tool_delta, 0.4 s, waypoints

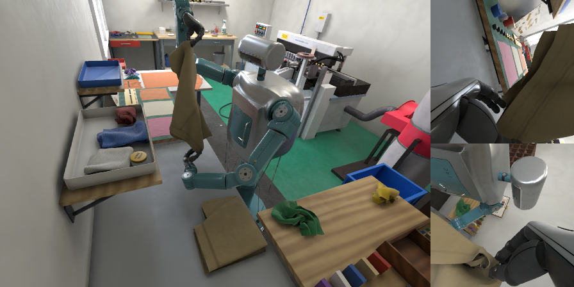R -91 190 986, -20 56 -81, 97 3 -22, 0, tips 16 36 125, 21 50 126, 4 51 126. L -52 725 901, 49 -24 84, 68 -50 -54, 59, tips 15 -10 125, 21 -84 125, 4 -84 125. Base. Camera 860, 4 59 80, 100 -7 0

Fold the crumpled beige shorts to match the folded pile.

R500500499500500500500t504536482i498476488m501488493 L497505509500500500487t500493500i500507500m500507500 B500500500
